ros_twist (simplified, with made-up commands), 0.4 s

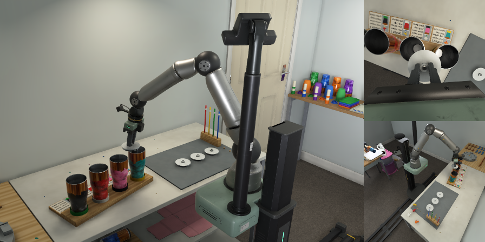R 519 249 261, 18 10 -98, 48 -88 0, 21. Base. Camera -766 1060 986, 70 -61 -38, -65 -76 2

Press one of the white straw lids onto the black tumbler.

twist: {linear: {x: -0.023, y: 0.238, z: 0.044}, angular: {x: -0.01, y: -0.01, z: 0.15}}
gripper: {position: 0.000}
cmd_vel: {linear: {x: 0.000, y: 0.000}, angular: {z: 0.000}}
